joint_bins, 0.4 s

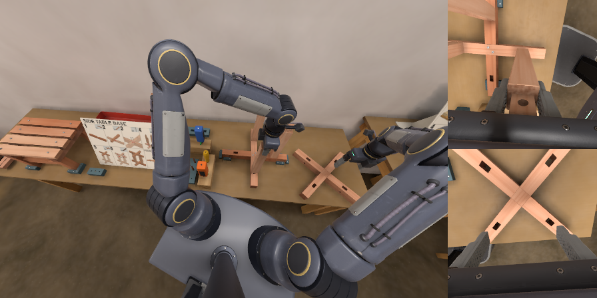R joints 3 46 -28 77 1 53 -42, 533 -396 214, 0 0 -100, 32 -95 0, 100. L joints -13 40 30 100 -39 64 -10, 405 -4 309, 0 0 -100, -96 -29 0, 38. Torso joints 578. Base. Camera 36 26 856, 47 20 -86, 40 -92 0

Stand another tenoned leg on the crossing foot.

128 128 128 128 128 128 128 232 128 131 126 130 126 123 130 0 128 128 128 128
